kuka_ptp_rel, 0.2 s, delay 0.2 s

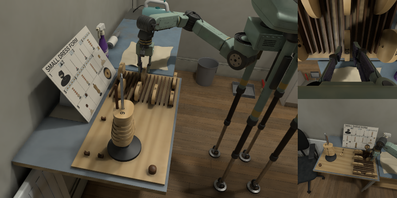R joints 47 101 -77 99 -76 99 -29, 722 41 87, 0 4 -100, 99 -11 0, 30. Torso joints 601. Base. Camera 643 1059 756, 3 -76 -65, -100 -8 4

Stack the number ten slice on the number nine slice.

GRIP(0.0)
